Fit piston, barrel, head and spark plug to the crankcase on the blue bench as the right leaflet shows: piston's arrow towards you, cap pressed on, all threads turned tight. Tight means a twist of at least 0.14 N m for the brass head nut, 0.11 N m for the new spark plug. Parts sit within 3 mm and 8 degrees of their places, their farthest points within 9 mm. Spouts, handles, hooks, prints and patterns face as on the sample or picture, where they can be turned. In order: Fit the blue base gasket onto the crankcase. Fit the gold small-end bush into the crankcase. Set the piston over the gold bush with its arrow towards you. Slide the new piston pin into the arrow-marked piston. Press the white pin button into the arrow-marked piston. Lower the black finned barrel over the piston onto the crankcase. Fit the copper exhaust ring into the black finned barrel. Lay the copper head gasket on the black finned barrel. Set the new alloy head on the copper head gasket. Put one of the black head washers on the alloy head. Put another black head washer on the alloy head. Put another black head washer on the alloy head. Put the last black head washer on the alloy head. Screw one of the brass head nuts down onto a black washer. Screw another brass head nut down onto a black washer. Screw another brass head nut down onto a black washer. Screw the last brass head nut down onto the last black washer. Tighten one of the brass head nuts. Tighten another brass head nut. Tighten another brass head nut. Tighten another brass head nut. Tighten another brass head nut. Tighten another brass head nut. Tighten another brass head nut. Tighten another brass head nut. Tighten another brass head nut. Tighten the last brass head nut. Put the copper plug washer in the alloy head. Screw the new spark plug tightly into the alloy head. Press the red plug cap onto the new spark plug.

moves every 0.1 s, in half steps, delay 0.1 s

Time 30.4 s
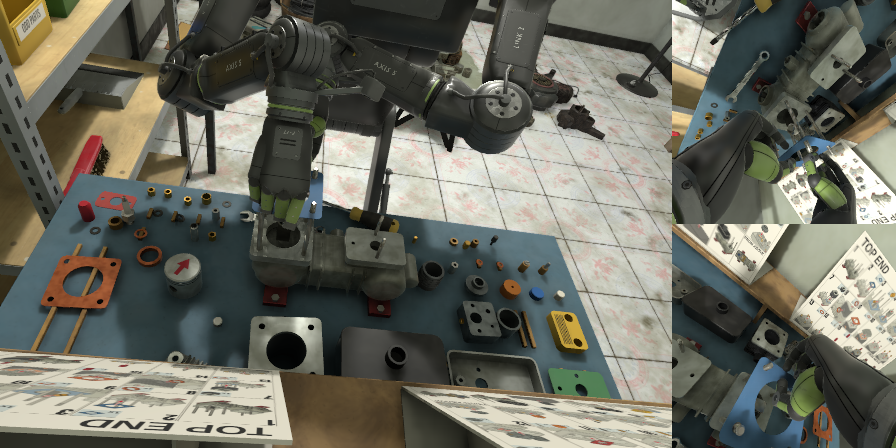C547 R500615356500600502500502400005t518532606i518559608m506544567r490541560l478540554e453611420 L501614377475500403501400500007t515469624i515438626m507457575r490459566l479461560e576588395

hold
L503498504
hold
Lt500495500i501506500
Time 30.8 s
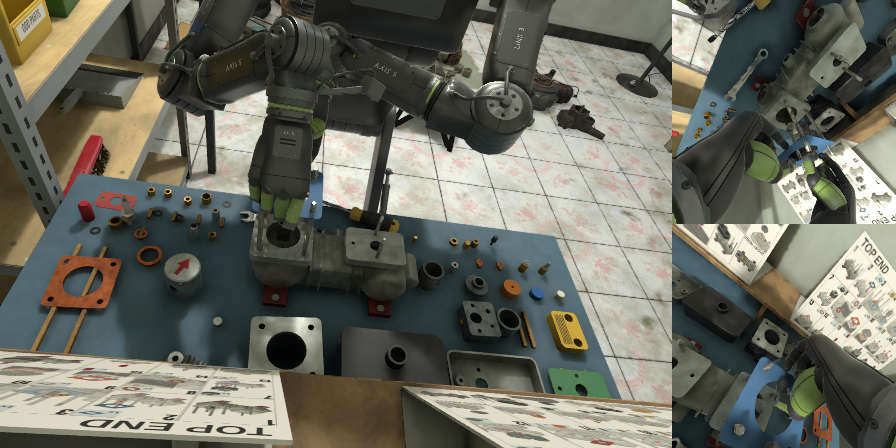C547 R500615356500600502500502400005t518532606i518559608m506544567r490541560l478540554e453611420 L501614377475500403501400500007t515469624i515438626m507457575r490459566l479461560e576588395

hold
Lt500495500i501506500
Lt500495500i501506500
Lt500495500i501506500
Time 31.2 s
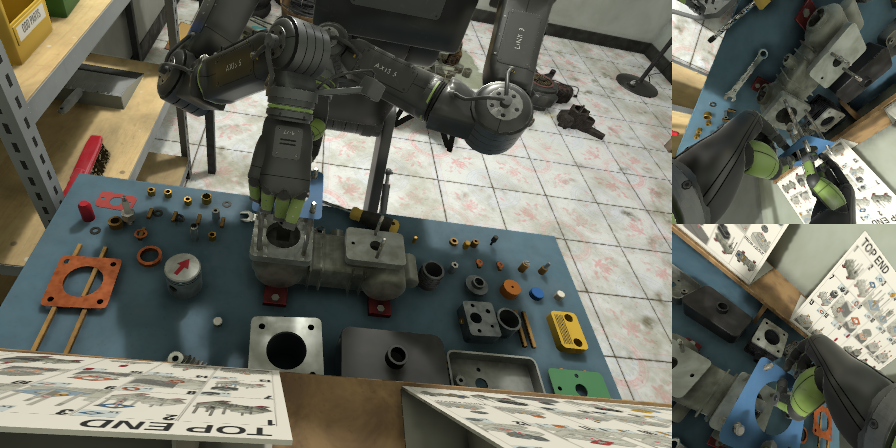C547 R500615356500600502500502400005t518532606i518559608m506544567r490541560l478540554e453611420 L501614377475500403501400500000t515463625i516445626m507457575r490459566l479461560e576588395

Lt500495500
Lt500499499
Lt500495498i500507498m500500499r500500499l500500499
Lt501493497i501509497m500500497r500500497l500500497
